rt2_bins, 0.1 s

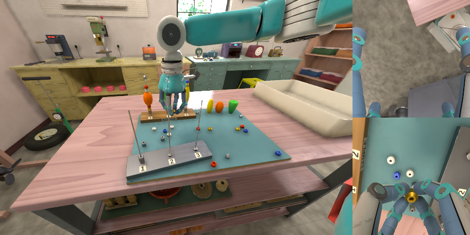R 455 -220 130, 0 -1 -100, -65 76 0, 13, tips 0 -12 123, 13 0 123, 0 14 123, -14 0 123. L 476 258 403, 0 0 -100, 0 -100 0, 126, tips 0 73 123, 73 0 123, 0 -73 123, -73 0 123. Base. Head -32 34. Camera 152 -46 340, 70 -43 -57, -52 -85 0

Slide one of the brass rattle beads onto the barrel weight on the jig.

0 122 141 142 128 128 128 255 128 128 128 128 128 128 128 128 128 128 128 128 128 128 128 128 128 128 0 128 128 128 128 128 128 128 128 128 128 128 128 128 128 128 128 128
